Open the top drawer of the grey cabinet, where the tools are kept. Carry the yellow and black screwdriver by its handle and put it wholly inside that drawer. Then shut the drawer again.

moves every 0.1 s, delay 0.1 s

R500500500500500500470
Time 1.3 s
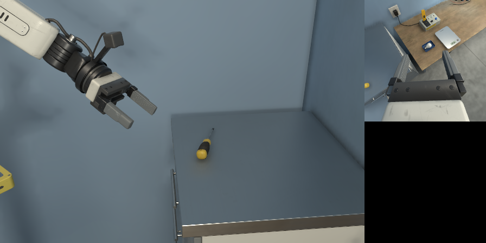C526 R479570399576548456455491411068

R500503503499499501500
R501508508498496503500
R502516516495492506500
R503524523493488508500
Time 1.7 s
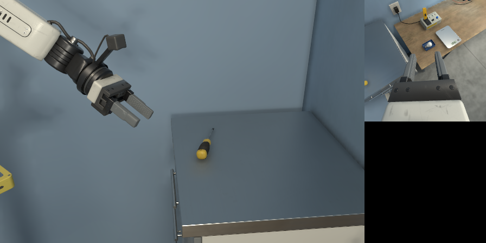C526 R480572401576550458459487410038

R503531531491484510500
R502537538489481512500
R501541541487479513500
R500542542487478512500
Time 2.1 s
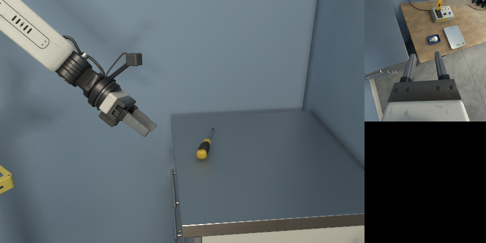C526 R481586415577557469485469406038

R500541542488478512500
R499540542488478511500
R497540543489477510500
R496541543489477509500
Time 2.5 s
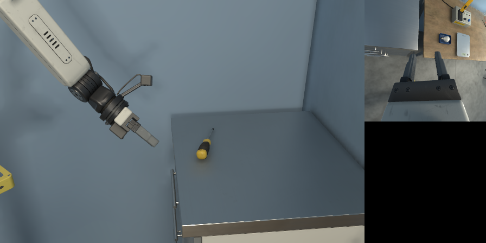C526 R481604433574565483522453415038

R495540542489477509500
R494540542489478508500
R493540542490478507500
R492540542491477506500
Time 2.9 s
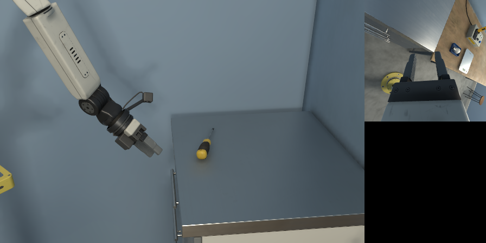C526 R479621451569573495554445436038

R490539541491477505500
R489539541491478504500
R489539541492478504500
R488539541493478503500
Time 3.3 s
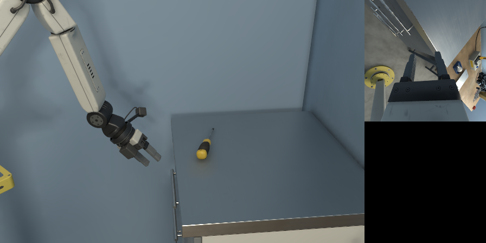C526 R475638469563578507574443465038

R489539541493478502500
R491540540494479502500
R499542535495483501500
R510543529497487501500
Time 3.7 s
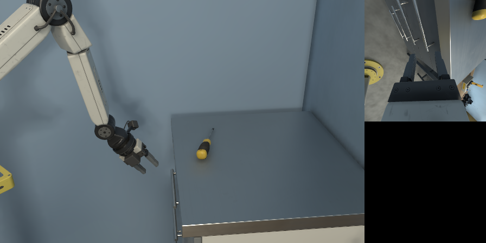C526 R471656487556581518583444496038

R521541522498492501500
R531539515
R531534510
R524528507
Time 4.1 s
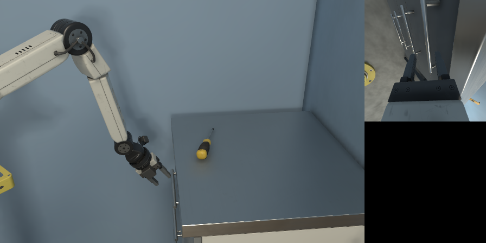C526 R482673495554582521583444506038

R517521506
R513517504
R508511503
hold
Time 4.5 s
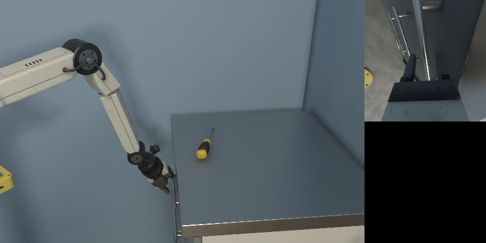C526 R489682497553582521583444505038

hold
R500500500500500500462
R500500500
hold
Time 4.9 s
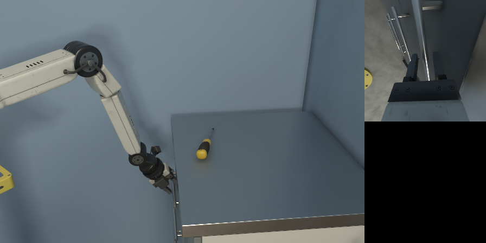C526 R489683497554582521583444505019

hold
hold
R494500499
R487500499
R474500498
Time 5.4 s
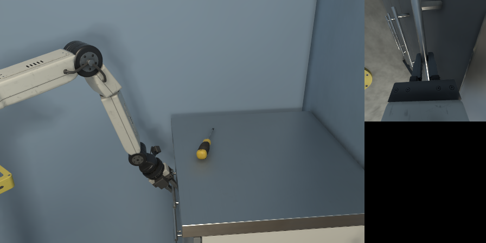C526 R489682497554582521583444505012

R458500496500500502500
R446501496500500504500
R449501496500500504500
R453501496500500504500
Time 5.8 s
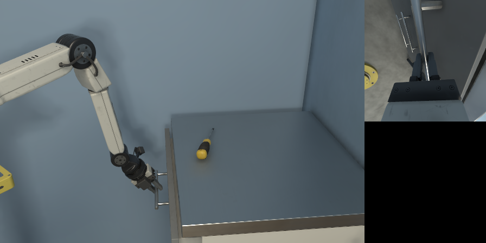C526 R473682496553582521583445505012

R453501496499500504500
R452501496499500504500
R452501497500500504500
R452501497500500504500
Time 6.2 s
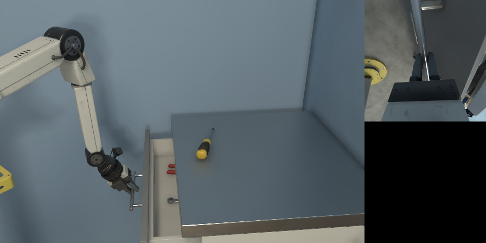C526 R453683495550584521585448505012

R452501497500500504500
R452501497500500504500
R453501497500499504500
R453501497500499504500
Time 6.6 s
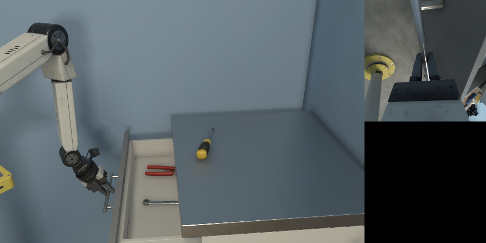C526 R434683494547586520587451505012

R452501497500500504500
R453501497500500504500
R454501497500500504500
R461501498500500504500
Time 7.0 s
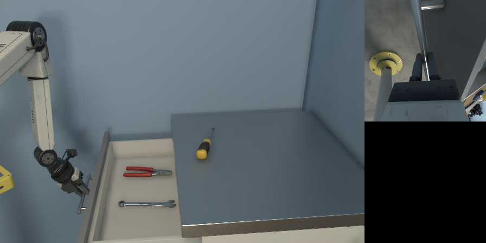C526 R415683492543588520589455506012

R471501499
R483501500
hold
hold
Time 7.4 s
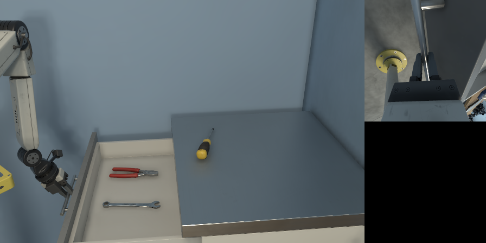C526 R404683492542589520590457506012

R499501501500500501528
hold
hold
hold
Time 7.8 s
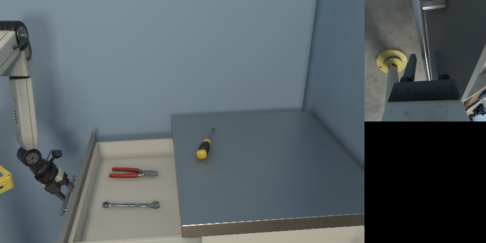C526 R404683492541589520590457506040

hold
R498494499
R495486498
R491475497
R488463495
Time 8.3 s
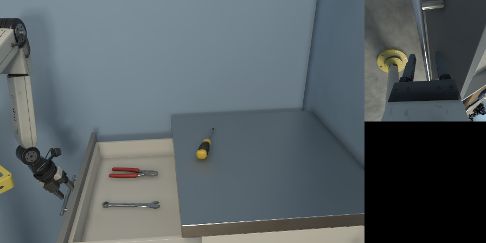C526 R403680491541589520590457506040

R489454495
R493451496
R503455499500502502500
R515463502501506504500
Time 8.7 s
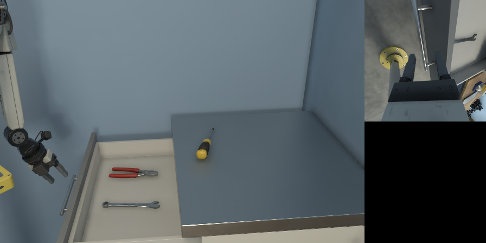C526 R399662490541589520590458506040

R529471503503509505500
R541479503504512506500
R549485503505513507500
R552489504505512507500
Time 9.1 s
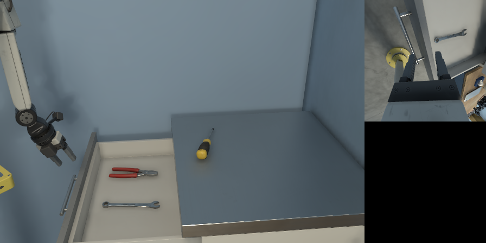C526 R410649490536591519593464493040

R552491504505511506500
R552492505506509505500
R552492505506507503500
R552492505505505502500
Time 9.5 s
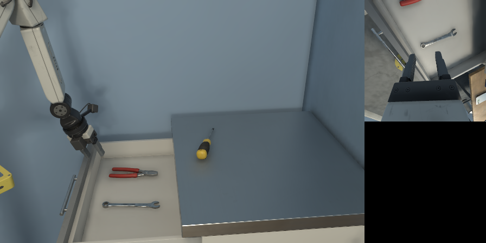C526 R432644492531593521593475475040

R552492505504504502500
R552492505504503501500
R552492505504501501500
R553492505504500500500
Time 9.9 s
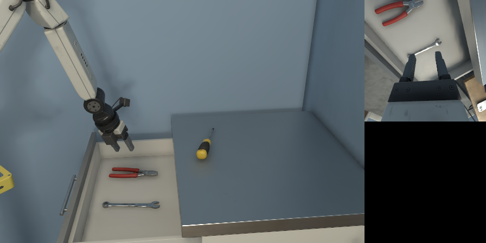C526 R455641493530592525592479468040

R553491505504499499500
R552491506504498499500
R552491506504497498500
R553491506503496497500
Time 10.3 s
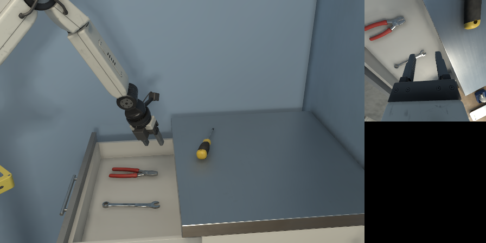C526 R477637495529590531593481468040

R551492505502496497500
R548492505501496497500
R540494504501496497500
R528495502501497497500
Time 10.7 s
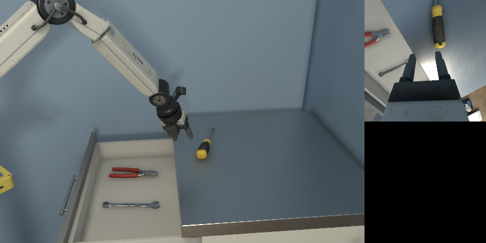C526 R499634497531588536594478473040

R516497501
hold
hold
hold
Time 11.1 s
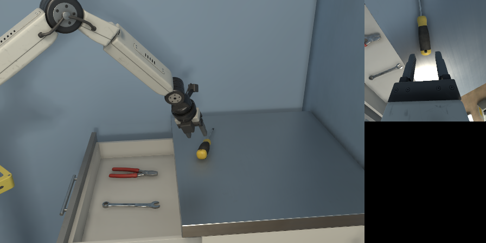C526 R507633497532587537594476475040

hold
R500501501500500500507
R503508504
R505516507
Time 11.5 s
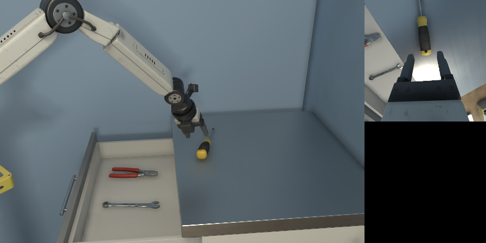C526 R507633498532587537594476475047

R507522509
R508524510
R508524510
R508522510
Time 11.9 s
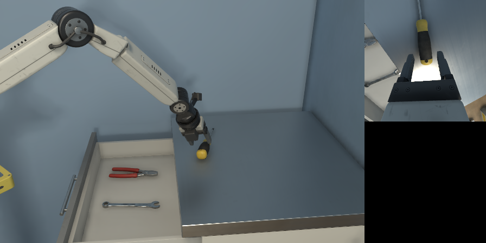C526 R510642502532587537594476475047

R506517508
R504511505
R502505502
hold
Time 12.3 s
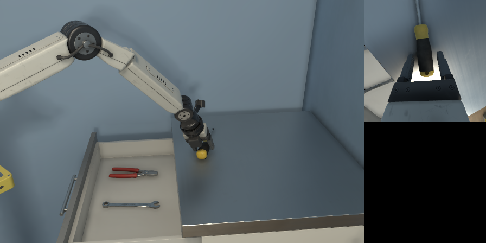C526 R513649504532587537594476475047

hold
R500500500500500500460
R500500500500500500460
R500500500500500500468
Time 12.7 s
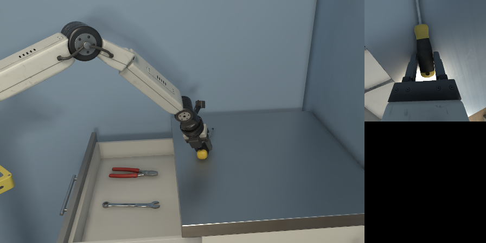C526 R513649504532587537594476475032

hold
R500499500
R499491500
R497480499
R492471499502502501500
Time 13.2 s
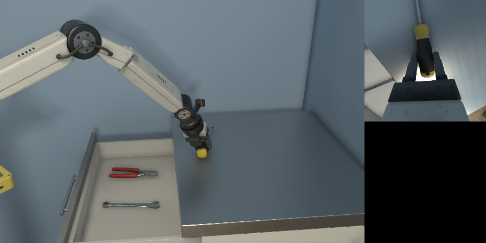C526 R513646504532587537594476475031

R486467499504505501500
R478473498506509502500
R471484498507512504500
R467494498507515504500
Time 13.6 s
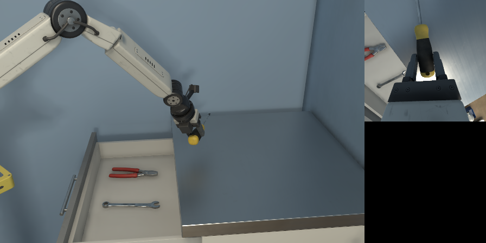C526 R505635504534585540591480465031

R465499498506517503500
R462501497503518503500
R460501496501518503500
R459501496501518502500
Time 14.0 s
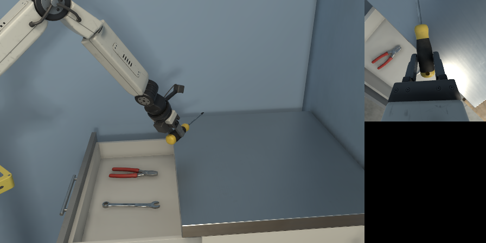C526 R490634503539584536580488442031

R458501497501518501500
R456501497500518499500
R455501496499518499500
R458501496496516499500
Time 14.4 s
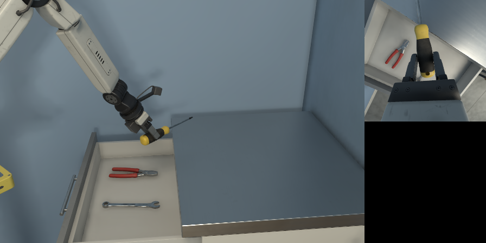C526 R471635502548584525562488422031

R461501496494515500500
R461504496493515501500
R462507496493515502500
R467518496493513502500
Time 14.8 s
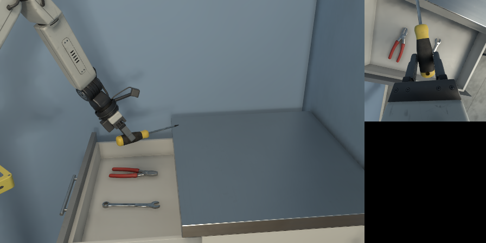C526 R454636500551586506543481412031

R475531497495511502500
R485541498497507502500
R493546499
R497547499
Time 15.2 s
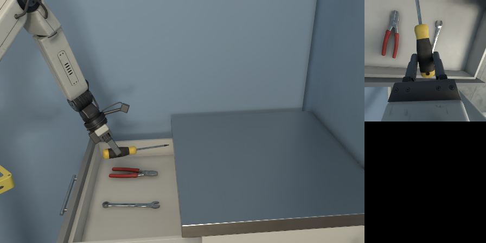C526 R445650499548587493531476408031

R499546499
R500537500
R500526500
R500514501
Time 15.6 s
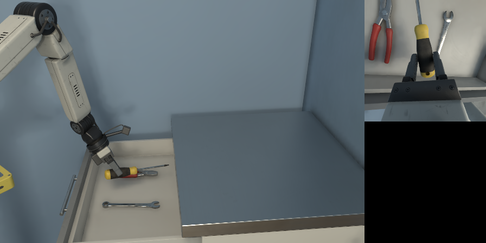C526 R444667499548587494531476408031

hold
hold
hold
hold
R500506500
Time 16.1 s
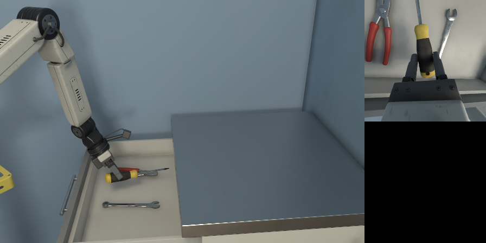C526 R444670499548587494531476408031

R500514500
R500521500
R500523500
R500521500
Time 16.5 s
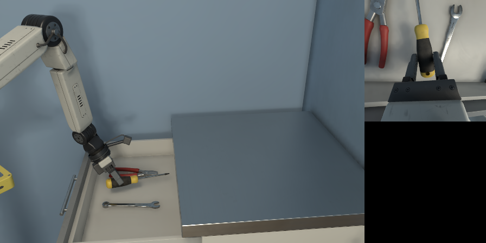C526 R444676499548587494531476408031

R500517500
R500512500
R500508500
hold
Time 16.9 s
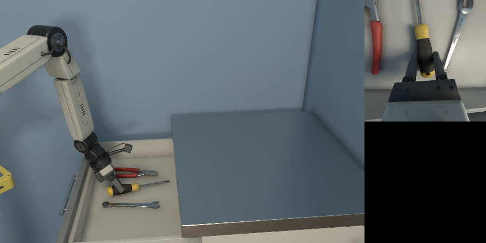C526 R444683499548587494531476408031

hold
R500501500500500500512
hold
hold
